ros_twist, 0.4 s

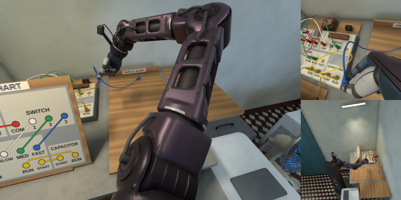R 339 -505 191, 41 70 -59, 37 -72 -59, 2, tips 13 29 104, 13 48 105, 6 38 53, -9 36 47, -19 35 43. Base. Head -80 42. Camera 64 -86 485, 13 -73 -67, -98 -17 0

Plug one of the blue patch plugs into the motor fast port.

twist: {linear: {x: 0.171, y: -0.010, z: -0.001}, angular: {x: -0.38, y: -0.54, z: 0.30}}
gripper: {position: 0.000}
thumb: {thumb_x: 0.000, thumb_y: 0.000, thumb_z: 0.000}
index: {index_x: 0.000, index_y: 0.000, index_z: 0.000}
middle: {middle_x: 0.000, middle_y: 0.000, middle_z: 0.000}
ring: {ring_x: 0.000, ring_y: 0.000, ring_z: 0.000}
little: {little_x: 0.000, little_y: 0.000, little_z: 0.000}
cmd_vel: {linear: {x: 0.000, y: 0.000}, angular: {z: 0.000}}
head: {pan: 0.00, tilt: 0.00}
